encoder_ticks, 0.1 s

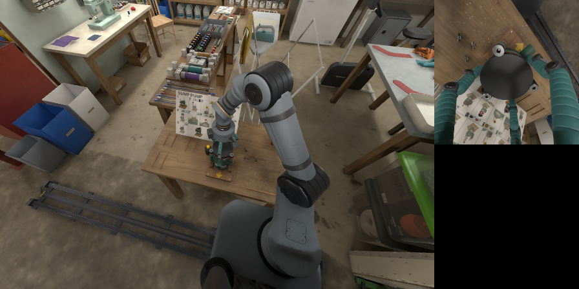R joints 4 -57 38 111 -11 36 -46, 430 265 197, 0 -2 -100, -100 0 0, 109. Torso joints 915. Base. Head 15 57. Camera 4 185 915, 52 14 -84, 25 -97 0
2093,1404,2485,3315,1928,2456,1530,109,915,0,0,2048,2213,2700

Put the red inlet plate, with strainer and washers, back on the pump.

2104,1394,2509,3325,1952,2411,1530,102,914,0,0,2048,2213,2700
